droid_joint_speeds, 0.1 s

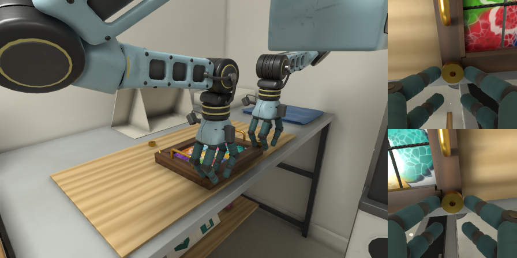R joints 41 47 -96 136 -144 87 8, 213 -117 57, 1 0 -100, -11 -99 0, 26, tips 18 -22 131, 19 21 132, -19 19 131, -19 -20 131. L joints 52 48 -105 136 -140 81 0, 212 122 57, 0 0 -100, -11 -99 0, 25, tips 19 20 131, 19 -21 131, -19 -18 130, -19 18 130. Torso joints 789. Base. Camera -76 490 332, 65 -68 -34, -72 -69 -1

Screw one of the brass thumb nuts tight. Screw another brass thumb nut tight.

[0.43, 0.11, -0.41, 0.03, 0.09, -0.28, -2.03, 0.76, 0.000, 0.000, 0.000, 0.000, 0.000, 0.000, 0.000, 0.014, -0.001, 0.000, 0.000, 0.000, -0.48, -0.06, 0.49, -0.06, -0.13, 0.23, 1.96, 0.77, 0.000, 0.000, 0.000, 0.000, 0.000, 0.000, 0.000, 0.000, 0.000, 0.000, 0.000, 0.000, 0.000, 0.000, 0.000, 0.00]
